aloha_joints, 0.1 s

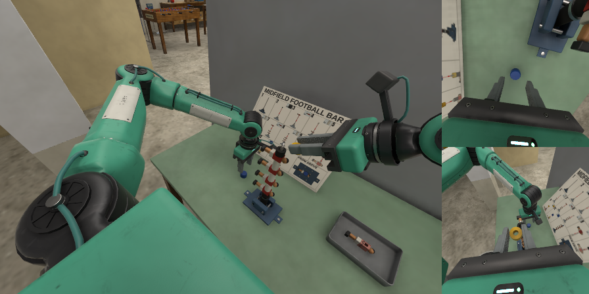R joints 136 22 -121 122 150 -10 150, 434 108 353, 7 81 -59, 100 -8 1, 27. L joints 97 55 -113 113 86 -72 146, 520 283 68, 0 0 -100, -100 4 0, 48. Torso joints 532. Base. Camera 116 56 607, 54 48 -69, 66 -75 0
[1.686, 0.966, -1.975, 1.976, 1.505, -1.263, 2.543, 0.43, 2.378, 0.390, -2.109, 2.136, 2.623, -0.170, 2.625, 0.25, 0.532, 0.000, 0.000, 0.000]

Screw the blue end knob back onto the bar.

[1.665, 0.962, -1.980, 1.967, 1.488, -1.245, 2.544, 0.43, 2.365, 0.358, -2.098, 2.100, 2.627, -0.173, 2.631, 0.21, 0.532, 0.000, 0.000, 0.000]
